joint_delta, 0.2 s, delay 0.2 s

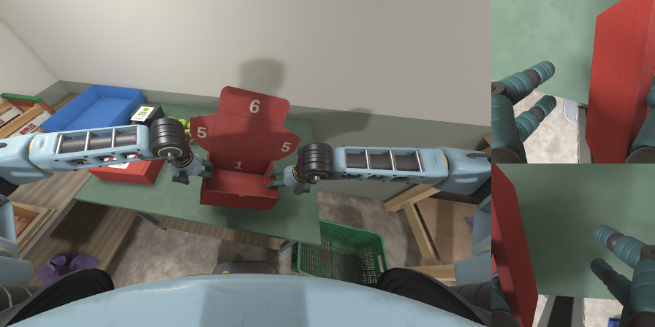R joints 82 55 -102 131 -120 75 0, 392 -152 129, 25 3 -97, -14 -99 -6, 79, tips 19 -70 125, 19 25 131, -19 25 131, -19 -67 126. L joints 86 54 -96 128 -108 84 -10, 402 170 171, 18 4 -98, 8 -100 -3, 58, tips 19 50 130, 19 -24 131, -19 -25 131, -19 45 130. Torso joints 770. Base. Head 0 55. Camera 124 1 640, 57 0 -82, 0 -100 0

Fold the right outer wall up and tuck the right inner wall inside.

R497497500497497502497459t500541505i500485496m500485496r500544503 L491505502503492481499442t500460494i500533487m500533487r500451487 B500500500
